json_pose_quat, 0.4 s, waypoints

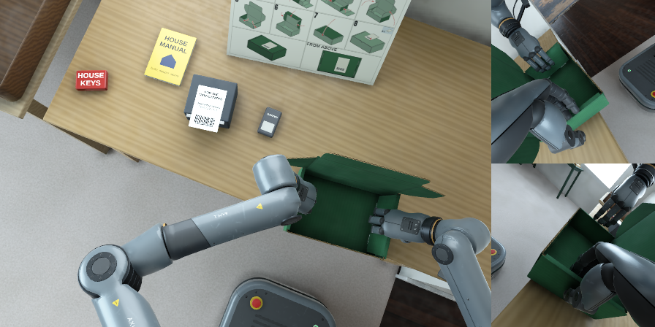R 513 -74 807, 0 2 -100, -8 100 2, 15, tips 16 32 122, 25 63 124, 6 64 124, -14 64 120. L 484 185 860, -2 24 -97, -7 97 24, 31, tips 17 -23 124, 26 -71 125, 6 -70 125, -15 -70 121. Base. Camera 378 253 1888, 15 6 -99, 37 -93 0
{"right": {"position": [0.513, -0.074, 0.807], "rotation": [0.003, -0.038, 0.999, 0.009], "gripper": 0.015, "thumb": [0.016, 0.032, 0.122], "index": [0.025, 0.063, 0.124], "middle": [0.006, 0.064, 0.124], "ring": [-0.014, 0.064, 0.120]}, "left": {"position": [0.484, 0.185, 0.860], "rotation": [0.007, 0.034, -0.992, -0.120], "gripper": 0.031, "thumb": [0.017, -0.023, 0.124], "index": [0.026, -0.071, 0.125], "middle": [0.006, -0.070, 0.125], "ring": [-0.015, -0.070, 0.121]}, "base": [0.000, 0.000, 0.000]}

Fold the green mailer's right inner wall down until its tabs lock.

{"right": {"position": [0.516, -0.082, 0.804], "rotation": [-0.005, -0.039, 0.991, 0.126], "gripper": 0.000, "thumb": [0.020, 0.066, 0.106], "index": [0.023, 0.043, 0.116], "middle": [0.006, 0.050, 0.118], "ring": [-0.014, 0.059, 0.119]}, "left": {"position": [0.483, 0.185, 0.847], "rotation": [0.011, 0.035, -0.991, -0.127], "gripper": 0.043, "index": [0.028, -0.094, 0.125], "ring": [-0.015, -0.069, 0.121]}}
